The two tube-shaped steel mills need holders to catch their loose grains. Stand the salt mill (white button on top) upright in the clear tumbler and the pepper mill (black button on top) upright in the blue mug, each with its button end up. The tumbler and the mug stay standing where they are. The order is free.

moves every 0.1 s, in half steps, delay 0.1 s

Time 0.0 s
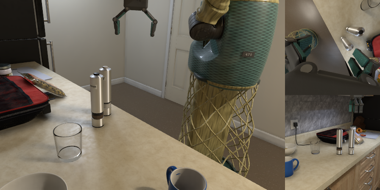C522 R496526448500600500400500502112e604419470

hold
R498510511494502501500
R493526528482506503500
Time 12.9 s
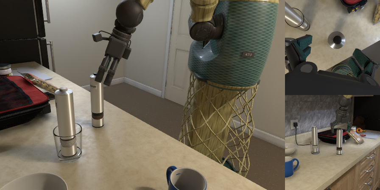C522 R471563431466594500499500600112e554414478

R470528503
R480520502
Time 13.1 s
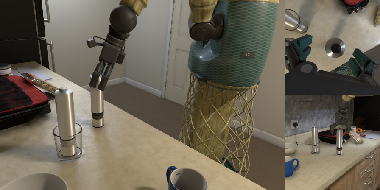C522 R467567431466594500499500600112e549417476

R488512500498500500460
R494506499500500500460
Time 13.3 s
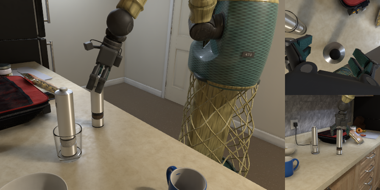C522 R465569431466594500499500600112e546419474

R498502500500500500460
R500500502500500500460
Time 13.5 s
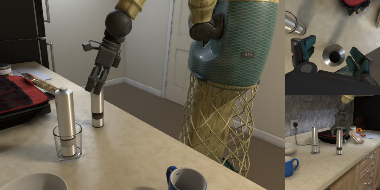C522 R464570431466594500499500600087e545420474

R500498502500500500460
R502498500500500500460
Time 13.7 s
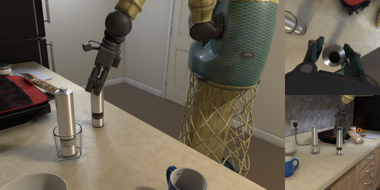C522 R464570431466594500499500600055e544420474

R502500500500500500460
R502500500500500500490
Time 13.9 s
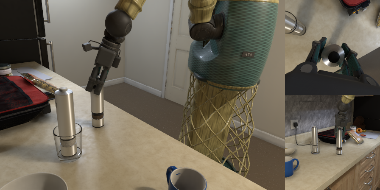C522 R464570431466594500499500600046e544420474

R500500500500500500490
R500500500500500500490
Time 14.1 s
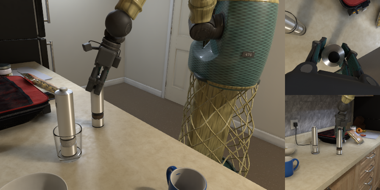C522 R464570431466594500499500600046e544420474

hold
hold
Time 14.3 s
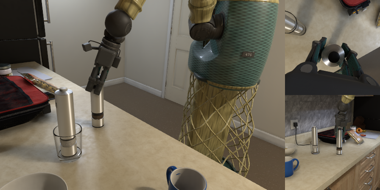C522 R464570431466594500499500600046e544420474

R502474500
R502446500e512470534
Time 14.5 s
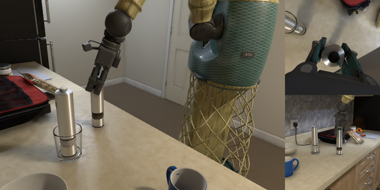C522 R464570431466594500499500600046e544420474

R502418502500496500500e510456557
R504400501500488500500
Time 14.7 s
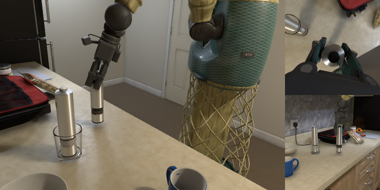C522 R464563431466594500499500600046e546417477

R512394488500482500500
R523402469500478500500
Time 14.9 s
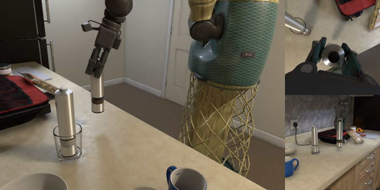C522 R465551431467594498493500600046e547412485

R539428446500474502500
R554456427500474502500
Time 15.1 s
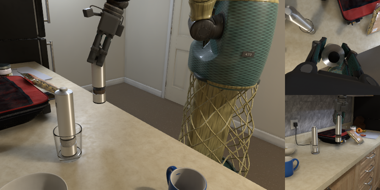C522 R468541426467594495484500599046e549407493

R560478416500474500500e508500497
R563490413498474500500e500506488
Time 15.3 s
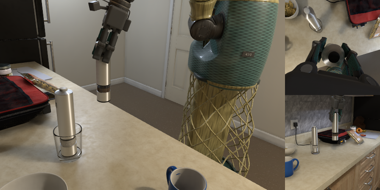C522 R474538418467594492474499597046e552406494

R561498413498474500500
R563498413498474498500
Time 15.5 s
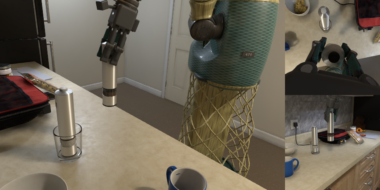C522 R481537408468594488465500594046e552406492

R565498413500476498500
R565498413500476500500
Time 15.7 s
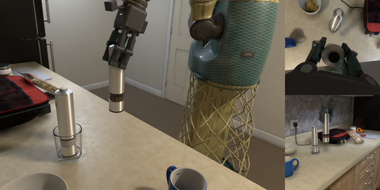C522 R487537398470594485456500590046e552408489

R563498413498474500500
R563498413498474500500
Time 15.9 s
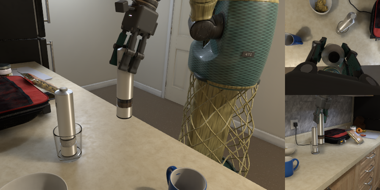C522 R494538389471594483448499585046e553409486

R564498415500474500500e490522469
R563498413500474500500
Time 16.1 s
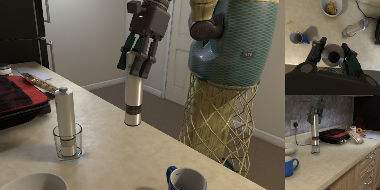C522 R501538379473594480440499580046e554411482

R564498415498474498500
R564498415498474498500
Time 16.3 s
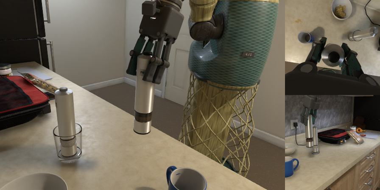C522 R508538369475594478432499573046e553414478

R564498415498474500500
R562500415498476500500
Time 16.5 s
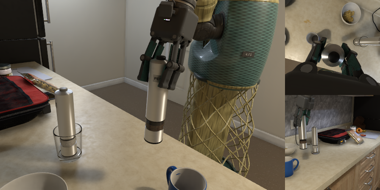C522 R515537360478594475425500566046e552417474

R560502418500476500500
R557504424500476500500
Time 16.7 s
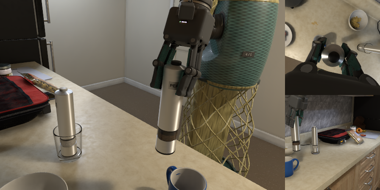C522 R522538350480594473419500559046e553421469

R546504439498482500500
R532502455498486500500
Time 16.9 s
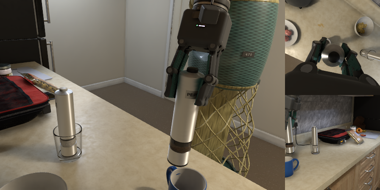C522 R528539342482594472415499552046e553425464

R518498478
R505498495
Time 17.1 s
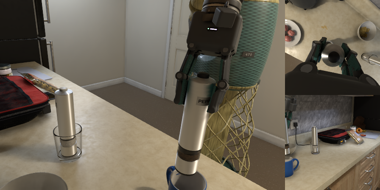C522 R530539338483594471412499548046e553428461

hold
hold
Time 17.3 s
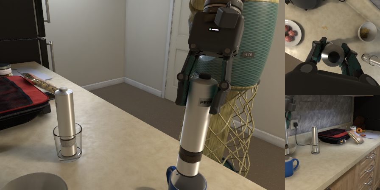C522 R531539337484594470412500548046e553428461

R506520501
R509544502e497516486
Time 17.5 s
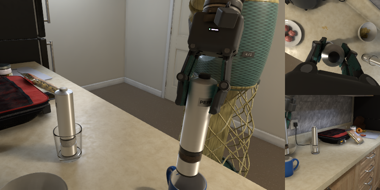C522 R531539337484594470412500548046e553428461

R507564503
R504572499
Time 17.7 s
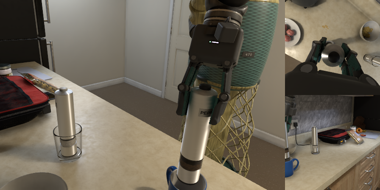C522 R532546338483594470412500548046e553430459

R502572500
R502564502
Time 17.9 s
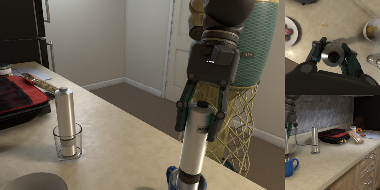C522 R532555337483594470412500548046e553433456

R503552504
R500540502
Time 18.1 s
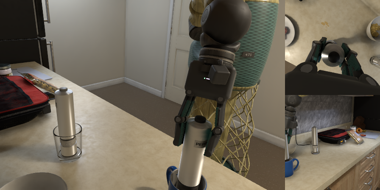C522 R532562337483594470412500548046e553437453

R500528502
R500520502
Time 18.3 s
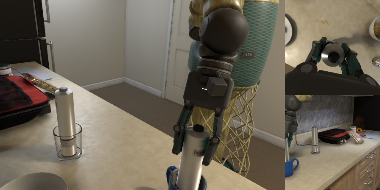C522 R532566337483594470412500548046e554439451

R500512502
R502504502500500498540
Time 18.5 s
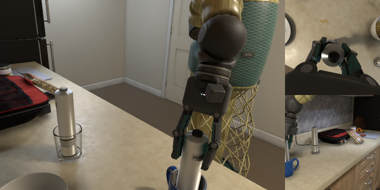C522 R532568337483594470412500548046e554440450

R502504502500500498540
R500502500500500500540
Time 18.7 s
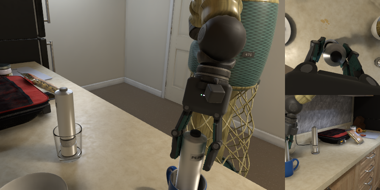C522 R532568338484594470412501548063e553440450

R500500500500500500538
hold
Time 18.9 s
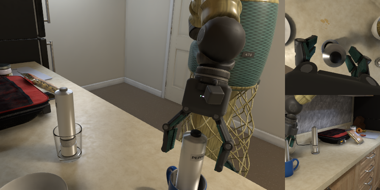C522 R532569338484594470412500548096e553440450

hold
hold
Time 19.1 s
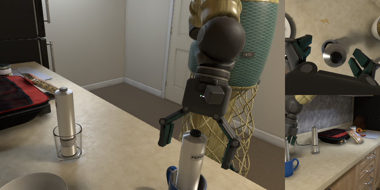C522 R532569338484594470412501548112e553441450

hold
hold
R510478519
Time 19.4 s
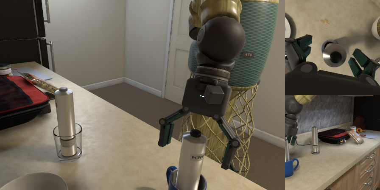C522 R532569338484594470412501548112e553441450

R519456537
R528434552
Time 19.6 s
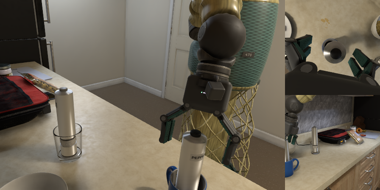C522 R533566340484594470412501548112e554439451

R531426555
R530424553
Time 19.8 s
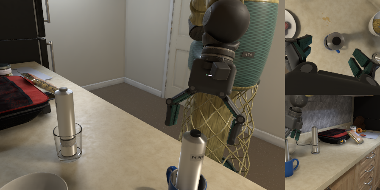C522 R536558346484594469412501548112e556432456

R525430548e511444559
R519442539e505456550
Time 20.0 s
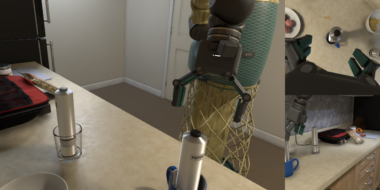C522 R539550352484594469412501548112e558425463

R515456528e505470536
R510476512
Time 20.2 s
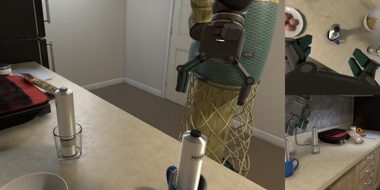C522 R541544356484594469412501548112e559419469

R505494503
hold
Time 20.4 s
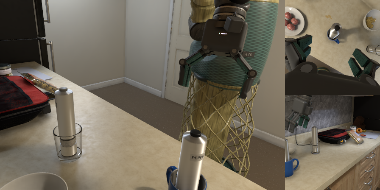C522 R542542357484594470412501548112e560417471

hold
hold
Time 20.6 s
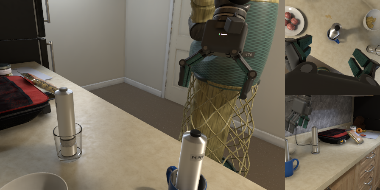C522 R542543356484594470412501548112e560417471

hold
hold
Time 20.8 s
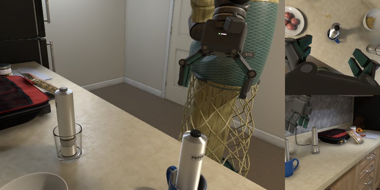C522 R542542357484594470412501548112e560418471

hold
hold
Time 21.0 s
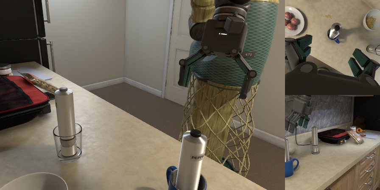C522 R542542356484594470412501548112e560418471

hold
hold
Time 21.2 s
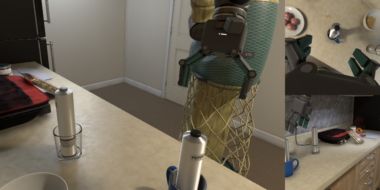C522 R542542356484594470412501548112e560418471

hold
hold
